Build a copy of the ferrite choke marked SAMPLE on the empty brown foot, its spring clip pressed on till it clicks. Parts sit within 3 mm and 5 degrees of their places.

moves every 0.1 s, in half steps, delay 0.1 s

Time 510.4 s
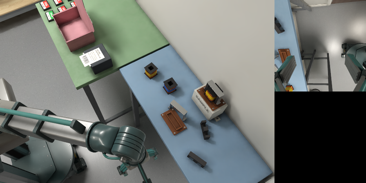C562 R494703288509600497411506455096e467656297

hold
R505496502501508497500
R511490507501520491500
R522488514504542486500
R531494523508562480500
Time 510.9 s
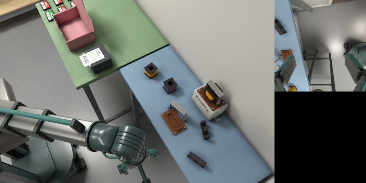C562 R495702289511599497409509460096e467655298

R540502528511576477500
R543510532517584475500
R543514532519586476500
R543516532524586477500
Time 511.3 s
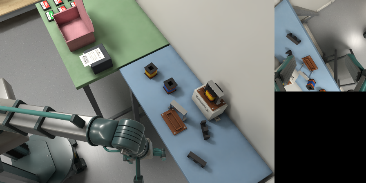C562 R501702293522598496402522502096e466656302

R542518530526584478500
R543520532528584477500
R543522532533584478500
R543522532534584477500
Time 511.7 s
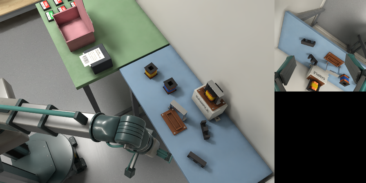C562 R508705298532595497419529550096e467660306

R543522532537584479500
R542524530540582480500
R543524532542580481500
R543524532545580482500
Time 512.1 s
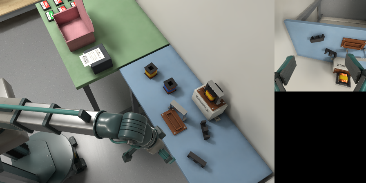C562 R515709303543590499455523587096e468665310

R543524532547580482500
R542526530549578483500
R542526530551576482500
R542526530552576484500
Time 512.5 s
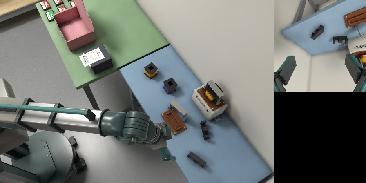C562 R522713308551586501500500600096e469671313

R543526532554574485500
R543526532557574486500
R542528530559572488500
R542528530559572488500
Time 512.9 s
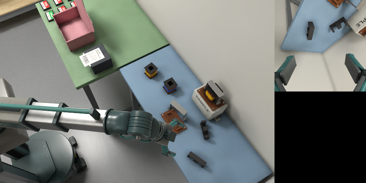C562 R529718313559581503539469587096e472677316

R540528530562570489500
R541528532564570488500
R540530530564568490500
R542530530566566489500
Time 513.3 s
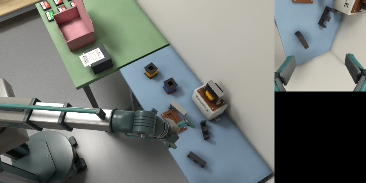C562 R536723319566575505564441549096e474684320

R540530530567566491500
R540530530569564491500
R540530530569564493500
R540532530571562492500
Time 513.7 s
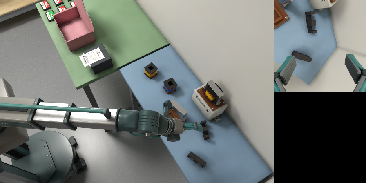C562 R543727323572569507570428498096e477691323

R542532530573560491500
R540534530574558493500
R540534530574558493500
R540534530575556495500
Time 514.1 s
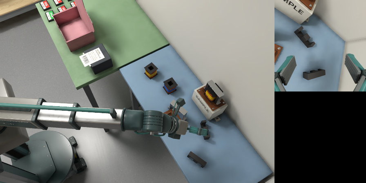C562 R550733328577563508557437447096e481699326

R543538532576556494500
R545540531578554494500
R545546533576550494500
R545550533570546494500
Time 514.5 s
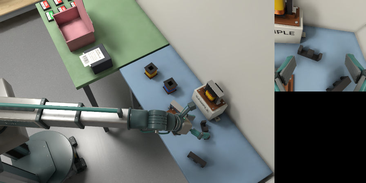C562 R557739333582557509532467411096e485707330

R538552531557536495500
R529548524541526496500
R517536513525516498500
R508520506
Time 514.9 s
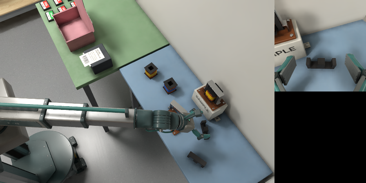C562 R563747338585551509513497401096e489717334

hold
hold
hold
R506520500
R512538498
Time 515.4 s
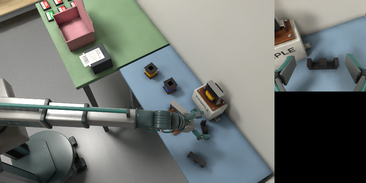C562 R564749338586551509510500401096e490719335

R518554496
R517556494
R513548495
R509540497501500502500
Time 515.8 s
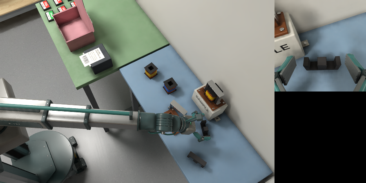C562 R566756338586551509510500401096e493725335

R506526500
hold
hold
hold
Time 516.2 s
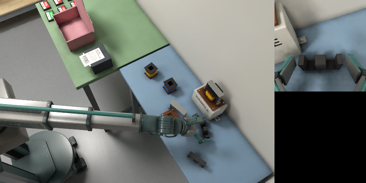C562 R568761338585551509510500401096e494730334

R500500500500500500460
R500500500500500500460
R500500500500500500460
R500500500500500500460
R500500500500500500460
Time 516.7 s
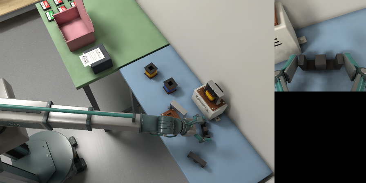C562 R568761338585551509510500401082e494730334

R500500500500500500490
R500500500500500500490
R500500500500500500490
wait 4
R500488500
R498472501
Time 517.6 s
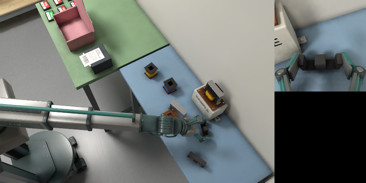C562 R568761338585551509510500401079e494730334

R491450503500496500500
R477434508500492500500
R460414514500488500500
R443398520500482500500
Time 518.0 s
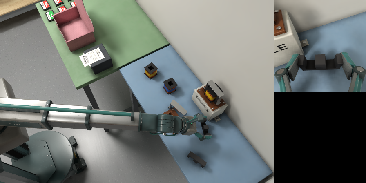C562 R566755338585552510512500401079e493724334

R426382526500476500500
R411380531500470500500
R395394539500464500500
R384424543500462500500
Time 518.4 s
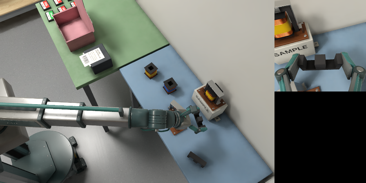C562 R556737342583552520524500403079e483709333

R390490543502464499500
R408556534502468499500
R438602524502478499500
R464612513500486500500
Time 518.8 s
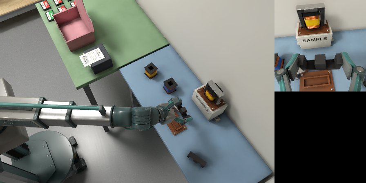C562 R538732349577552536542500409079e469704331

R481598507
R492580503
R496562501
R498548501
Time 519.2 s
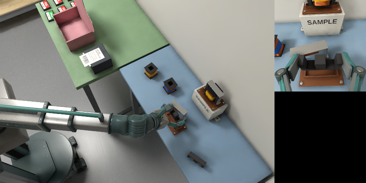C562 R533749350575552541548500412079e466719330

R498530501
hold
hold
hold
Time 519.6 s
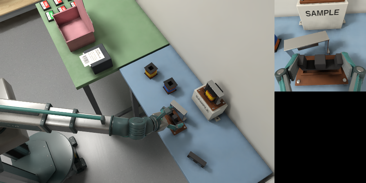C562 R533755351575552541548500412079e466724330

R499508498
R499514498
R499520498
R498522501
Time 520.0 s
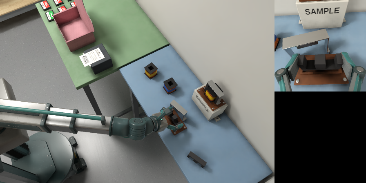C562 R533756350575552541548500412079e465725330

R498520501
R500516500
hold
hold
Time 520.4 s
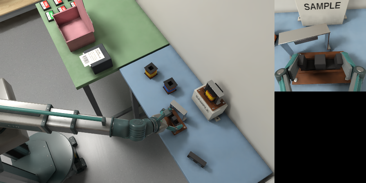C562 R533760350575552541548500412079e465728330

hold
R500502500500500500517
hold
hold
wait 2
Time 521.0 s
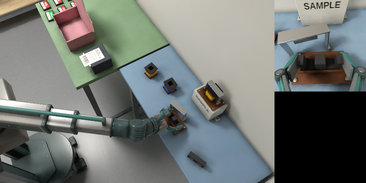C562 R533760350575552541548500412086e465728330

hold
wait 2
R500484500
R500468500
R500442500
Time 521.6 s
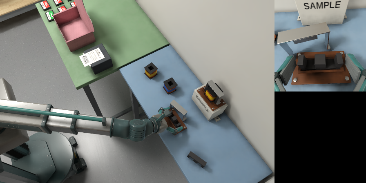C562 R533760350575552541548500412096e466728330

R498422501500498500500
R501392504500496500500
R503368508500494500500
R508350516499486503500
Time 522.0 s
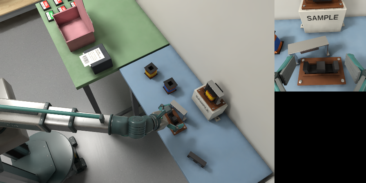C562 R533748351575552541548500413096e466718330

R512354528497478503500
R516420539496468506500
R518502545496464506500
R515564537497470503500
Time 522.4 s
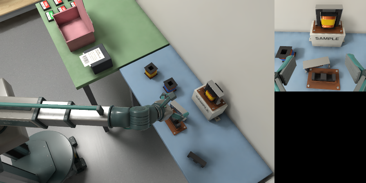C562 R534726354569554548557500418096e470698330

R510584524499480503500
R504572511500490500500
R501554504
R500534500500498500500
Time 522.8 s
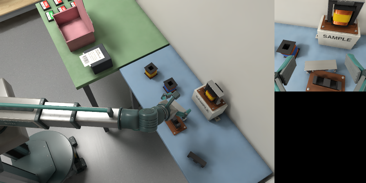C562 R536736359561556556568500427096e477706330

hold
hold
hold
hold
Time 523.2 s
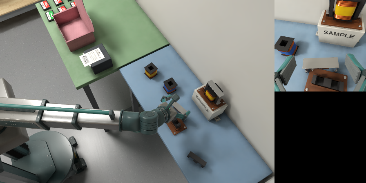C562 R536741359560556557569500427096e477710330

R503516503
R506530506
R510546509
R510550509
R507548508
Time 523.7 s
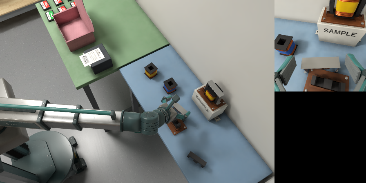C562 R537744360560556557569500427096e478713330

R507544508
R506536506
R504528505
R501520502
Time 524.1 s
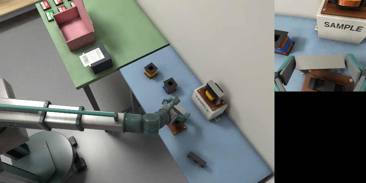C562 R539752361560556557569500427096e479719331

hold
R500504500
hold
hold
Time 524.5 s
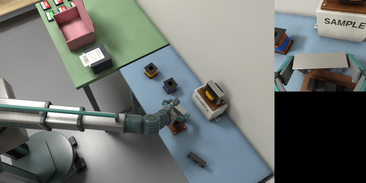C562 R539754361560556557569500427096e479722331

R500500500500498500460
R500500500500498500460
R500500500500500500460
hold
R500500500500500500460
R500500500500500500490
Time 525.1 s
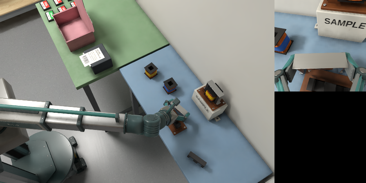C562 R539754361560556557569500427085e480722331

R500500500500500500490
R500500500500500500490
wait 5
R500486500
R499468503
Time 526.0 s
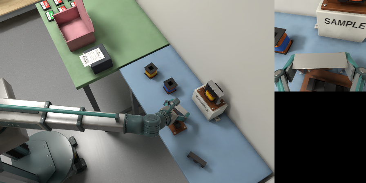C562 R539754361560556557569500428085e480722331

R494446506
R482432515500502500500
R458424536500504500500
R429428559500506500500
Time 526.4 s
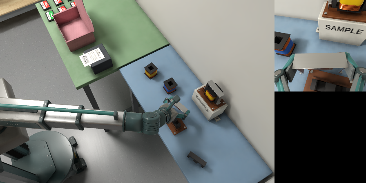C562 R538748362560556557569500427085e479716332

R405458580500508500500
R395494588502510499500
R412534575502508499500
R434556555502506499500
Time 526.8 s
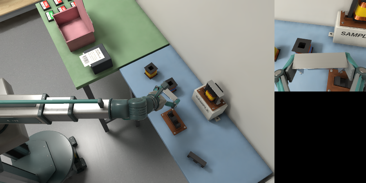C562 R525739373562556554566500425085e464709343

R464562530
R484556514
R494536506
hold
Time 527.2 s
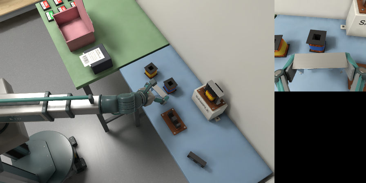C562 R516748380564555553564500423085e455717350

hold
hold
R499508498
R499514498
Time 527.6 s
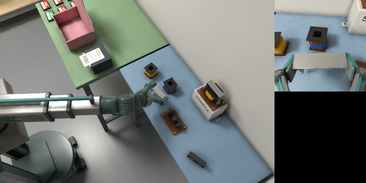C562 R516751381564556553564500423085e455718350

R499520498
R500520500
R500516500498502501500
hold
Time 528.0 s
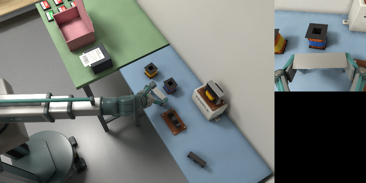C562 R516754381564556553564500423085e455721350

hold
hold
R500502500500500500511
hold
hold
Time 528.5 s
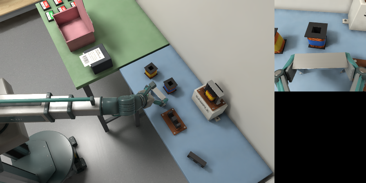C562 R516754381564556552563500422085e455721350

hold
hold
hold
R500486500
R500472500
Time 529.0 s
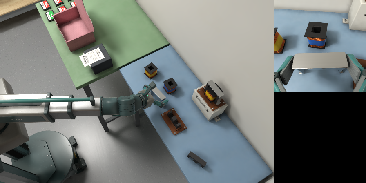C562 R516755381564556552563500422096e455722350

R498452501
R498436505
R493420522499500503500
R488410544496500506500
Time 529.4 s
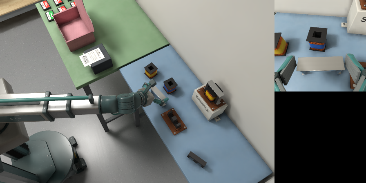C562 R516748381564556552563500422096e454716350

R479428584493500509500
R468458615491502512500
R462498634489502512500
R462524632489502512500
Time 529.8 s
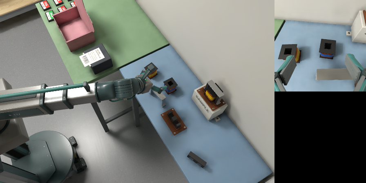C562 R513736392562561550563500422096e453704361

R468540613491502512500
R475546591493500509500
R482544564496500506500
R487538543498500505500
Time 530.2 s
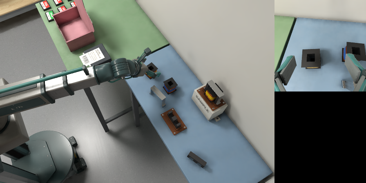C562 R507741412558567546562500421096e450705379

R493524522
hold
R499504503
hold
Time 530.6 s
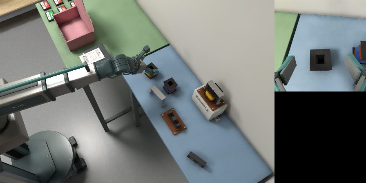C562 R506746417557569545562500421096e450708384

hold
R505514502500500500484
R508528506
R512540509
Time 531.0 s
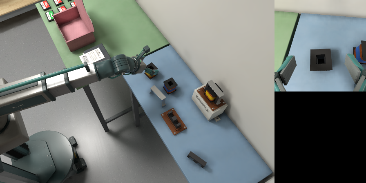C562 R506747417557569545562500421096e450709384

R512542509
R508538506
R506530504
R503520501
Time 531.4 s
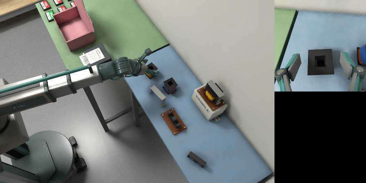C562 R508753418557569545562500421080e451714385

hold
hold
R500500500
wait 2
R500500500500498500460
R500500500500498500460
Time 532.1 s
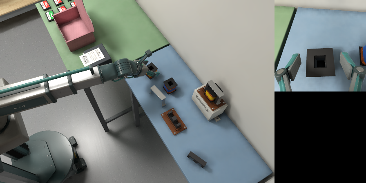C562 R508756419557569545562500421080e452716386

R500500500500500500460
hold
R500500500500500500460
R500500500500500500460
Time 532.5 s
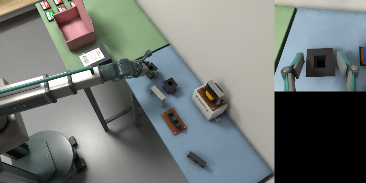C562 R508756419557569545562500422061e452716386

R500500500500500500460
R500500500500500500490
R500500500500500500490
R500500500500500500490
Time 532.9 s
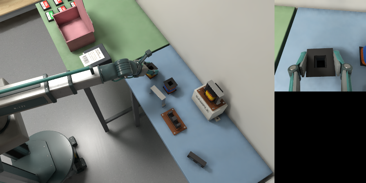C562 R508756419557569545562500422051e452716386

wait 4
R500484500
R501468497
R505442490
R508424476
R519408447499502498500
